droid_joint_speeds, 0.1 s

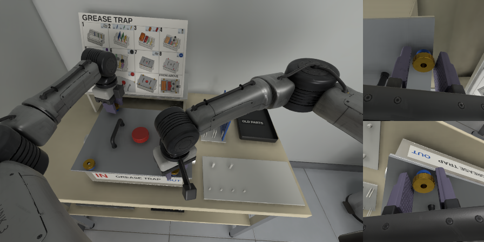R joints 87 -11 -98 96 86 -83 -92, 335 184 178, 0 0 -100, -33 94 0, 36. L joints 73 47 -72 76 77 -93 93, 613 371 178, 0 0 -100, 91 -41 0, 36. Torso joints 374. Base. Camera 129 223 615, 65 -15 -75, -17 -98 6

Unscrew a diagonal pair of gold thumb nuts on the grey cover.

[0.03, 0.00, -0.02, 0.00, 0.02, 0.03, 2.27, 0.62, 0.07, 0.03, -0.14, 0.02, 0.07, 0.08, -2.15, 0.61, -0.001, 0.000, 0.000, 0.00]
